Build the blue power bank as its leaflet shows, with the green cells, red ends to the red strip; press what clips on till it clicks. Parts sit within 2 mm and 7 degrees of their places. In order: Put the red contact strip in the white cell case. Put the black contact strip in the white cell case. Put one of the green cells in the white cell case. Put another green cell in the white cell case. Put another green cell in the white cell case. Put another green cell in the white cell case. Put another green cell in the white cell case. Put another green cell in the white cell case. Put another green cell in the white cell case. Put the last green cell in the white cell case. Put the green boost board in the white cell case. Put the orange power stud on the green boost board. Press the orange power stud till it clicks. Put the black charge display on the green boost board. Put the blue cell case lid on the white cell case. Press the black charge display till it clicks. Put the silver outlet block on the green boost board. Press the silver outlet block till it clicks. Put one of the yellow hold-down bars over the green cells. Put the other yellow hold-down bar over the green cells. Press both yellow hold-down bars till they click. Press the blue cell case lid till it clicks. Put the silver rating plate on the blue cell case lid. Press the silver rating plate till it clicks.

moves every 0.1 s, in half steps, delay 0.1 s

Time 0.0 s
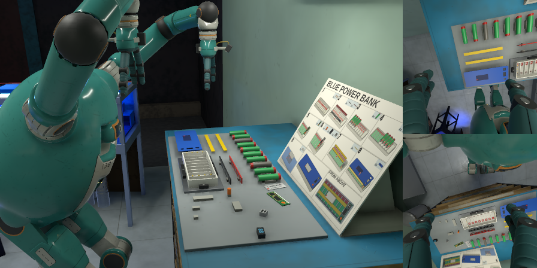C518 R453547501499600500509500600126t500425646i512574647m488574647e445512430 L506563587501600501491501400126t500575645i512426647m488426647e465520647

hold
B501497500
B502491501
B503483503
B505476504
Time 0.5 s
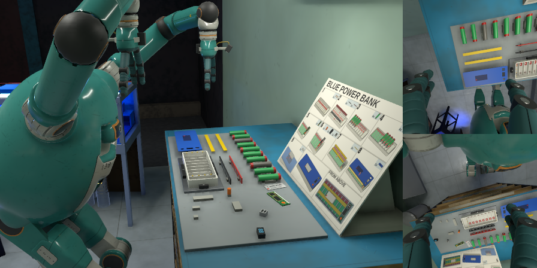C518 R454547497499600500508500600126t500425646i512574647m488574647e446512427 L507563583501600500492500400126t500575645i512426647m488426647e465520643

B506471504
B507471504
B506473504
B505478503
